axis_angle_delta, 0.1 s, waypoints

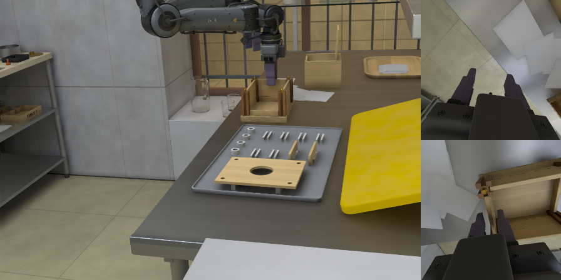R 465 -51 89, -1 0 -100, -29 -96 0, 26. L 436 289 142, 0 0 -100, 38 -92 0, 56. Base. Camera 264 -1773 523, -1 94 -34, 100 -2 -7

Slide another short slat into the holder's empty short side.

right position: 0.0 -1.0 2.0; rotation: -0.94 0.31 -0.15 0.6
left position: 0.0 0.0 0.0
base: 0.0 0.0 0.0
